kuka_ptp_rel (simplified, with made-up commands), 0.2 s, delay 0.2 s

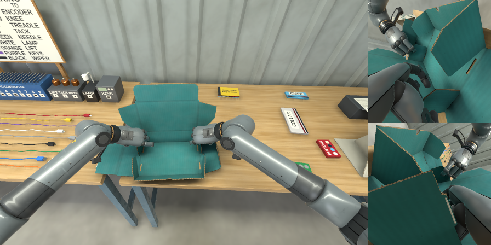R joints 24 42 -41 109 57 -48 -56, 574 -63 56, 51 7 -85, -5 100 5, 0, tips 17 35 108, 24 49 109, 6 45 63, -13 42 57. L joints 12 48 -25 111 69 -51 -72, 570 179 55, 54 -4 -84, 1 100 -4, 29, tips 17 -15 108, 27 -77 109, 6 -44 75, -13 -40 67. Torso joints 651. Base. Head 0 46. Camera 130 0 627, 70 0 -72, 0 -100 0

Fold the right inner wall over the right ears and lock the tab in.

R: PTP_REL {A1 -0.02, A2 0.01, A3 0.00, A4 0.06, A5 -0.05, A6 -0.01, A7 0.04}
L: PTP_REL {A1 -1.12, A2 2.09, A3 1.92, A4 4.24, A5 0.24, A6 -1.45, A7 2.74}
L: GRIP(29.1)
